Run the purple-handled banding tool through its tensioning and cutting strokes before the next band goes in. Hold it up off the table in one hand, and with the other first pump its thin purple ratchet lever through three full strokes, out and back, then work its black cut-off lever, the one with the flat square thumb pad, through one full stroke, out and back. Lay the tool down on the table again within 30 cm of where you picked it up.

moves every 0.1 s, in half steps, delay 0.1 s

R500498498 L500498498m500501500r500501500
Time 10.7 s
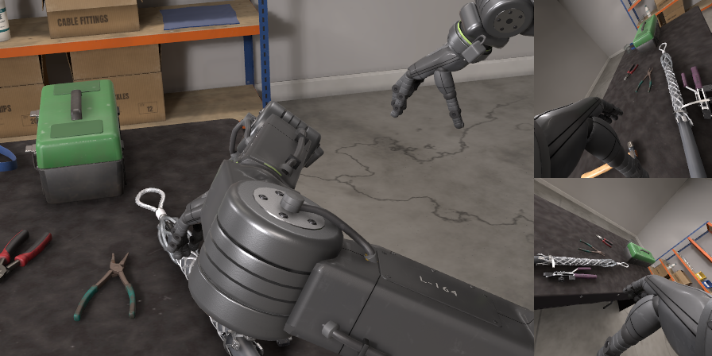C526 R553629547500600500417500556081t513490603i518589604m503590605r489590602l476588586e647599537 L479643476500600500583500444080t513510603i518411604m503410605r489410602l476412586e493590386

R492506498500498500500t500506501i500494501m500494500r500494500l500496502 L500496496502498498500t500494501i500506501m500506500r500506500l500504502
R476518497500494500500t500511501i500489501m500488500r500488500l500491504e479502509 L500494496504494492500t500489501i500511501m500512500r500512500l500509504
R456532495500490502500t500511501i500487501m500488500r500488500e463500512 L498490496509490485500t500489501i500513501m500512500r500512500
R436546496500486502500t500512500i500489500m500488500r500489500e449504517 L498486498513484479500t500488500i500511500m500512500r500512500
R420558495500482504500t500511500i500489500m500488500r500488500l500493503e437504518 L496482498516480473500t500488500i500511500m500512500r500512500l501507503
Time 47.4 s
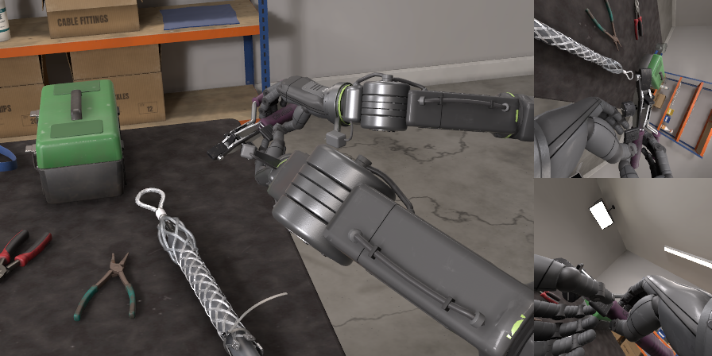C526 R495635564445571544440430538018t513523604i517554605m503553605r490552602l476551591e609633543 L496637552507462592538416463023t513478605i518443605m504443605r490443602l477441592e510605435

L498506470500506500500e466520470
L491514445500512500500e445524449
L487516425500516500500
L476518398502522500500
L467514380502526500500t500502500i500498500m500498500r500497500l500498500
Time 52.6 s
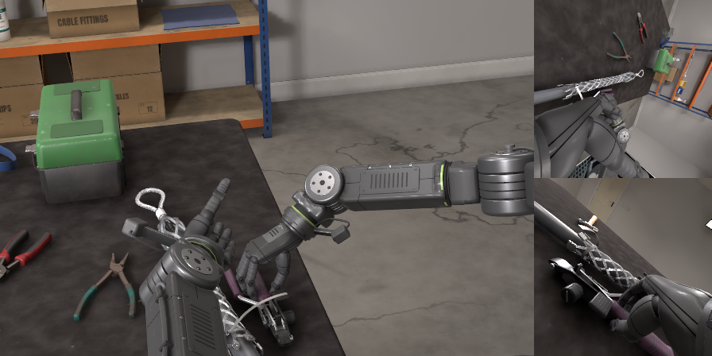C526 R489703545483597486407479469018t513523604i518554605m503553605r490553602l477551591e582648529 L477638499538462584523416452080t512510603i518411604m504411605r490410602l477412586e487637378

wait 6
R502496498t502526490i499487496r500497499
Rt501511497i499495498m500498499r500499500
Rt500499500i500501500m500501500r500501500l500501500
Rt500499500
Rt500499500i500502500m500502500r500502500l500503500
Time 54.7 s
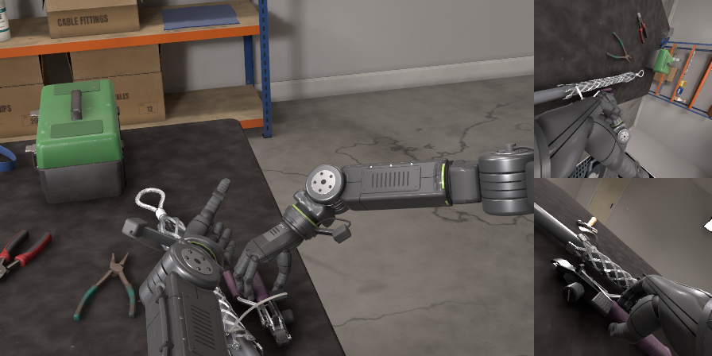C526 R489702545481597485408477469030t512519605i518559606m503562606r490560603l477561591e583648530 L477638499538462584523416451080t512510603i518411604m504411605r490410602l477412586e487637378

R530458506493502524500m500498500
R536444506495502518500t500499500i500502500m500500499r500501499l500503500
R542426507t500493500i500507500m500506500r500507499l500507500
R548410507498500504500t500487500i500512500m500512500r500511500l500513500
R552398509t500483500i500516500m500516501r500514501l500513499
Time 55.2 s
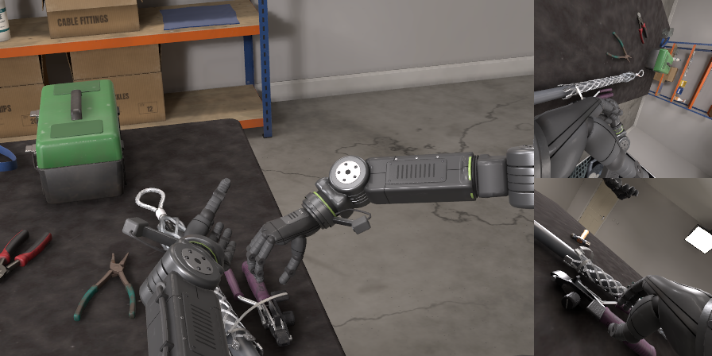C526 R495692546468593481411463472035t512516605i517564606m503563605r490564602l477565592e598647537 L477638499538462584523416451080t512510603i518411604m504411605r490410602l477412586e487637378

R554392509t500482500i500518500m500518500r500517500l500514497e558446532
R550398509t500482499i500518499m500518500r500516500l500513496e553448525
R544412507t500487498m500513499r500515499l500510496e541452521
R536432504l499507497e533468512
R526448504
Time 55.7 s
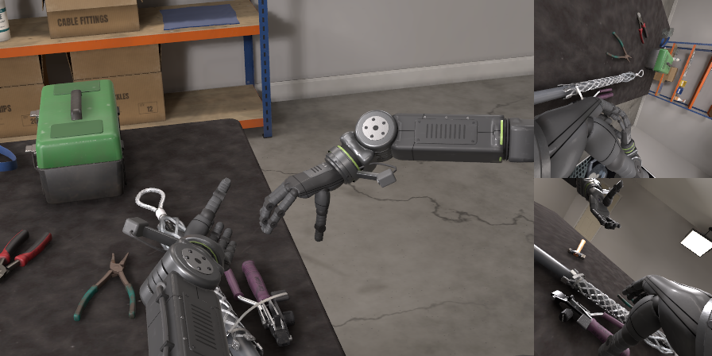C526 R503674548467593481412463471081t512492604i517587605m503587606r490586603l477585588e608639542 L477638499538462584523416451080t512510603i518411604m504411605r490410602l477412586e487637378

R518466501i500501500r500501500
hold
hold
hold
hold
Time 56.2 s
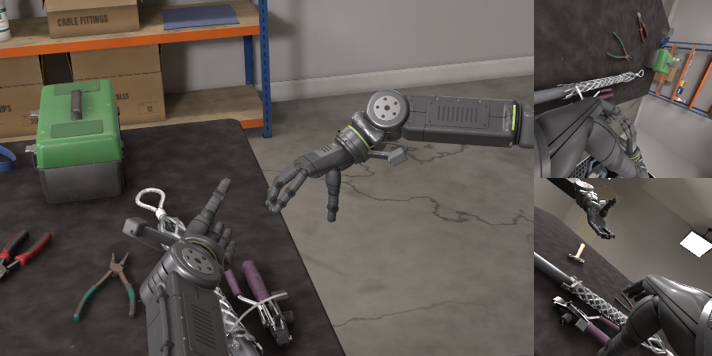C526 R507668549468593480412463471081t512489603i517589604m503589605r490590602l476587586e611636543 L477638499538462584523416452080t512510603i518411604m504411605r490410602l477412586e487637378

Rl500501499
hold
hold
R500500498
hold
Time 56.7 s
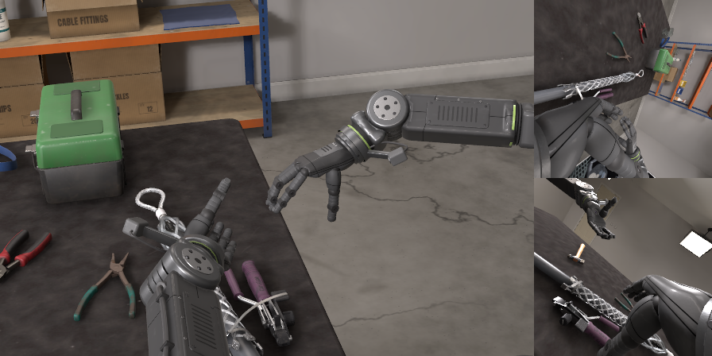C526 R507668549468593480412463471081t512489603i517589604m503589605r490590602l477585587e611636543 L477638499538462584523416452080t512510603i518411604m504411605r490410602l477412586e487637378

hold
R500498498
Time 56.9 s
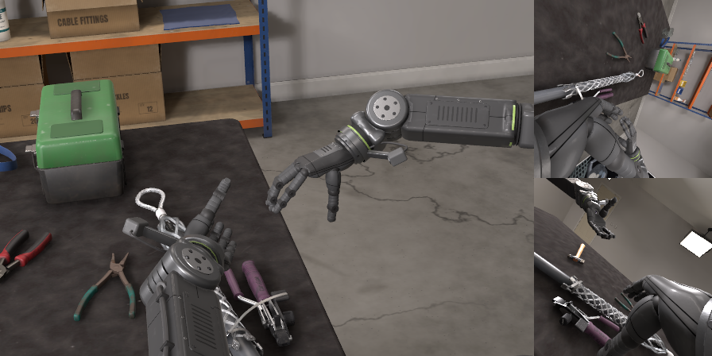C526 R507668549468593480412463471081t512489603i517589604m503589605r490590602l477585587e611636543 L477638499538462584523416452080t512510603i518411604m504411605r490410602l477412586e487637378

hold
hold
hold
hold
hold
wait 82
done
